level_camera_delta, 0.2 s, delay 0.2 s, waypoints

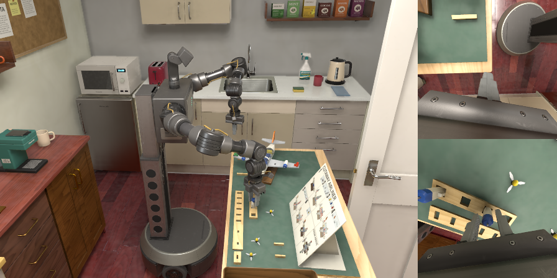R 196 1021 1289, 0 100 0, 54 0 -84, 36. L 144 945 1900, 0 100 0, -93 0 36, 0. Base. Camera 1080, -1 46 89, 100 2 0

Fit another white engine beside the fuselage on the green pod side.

R500499500500499500480 L500501500499500500500 B500500500
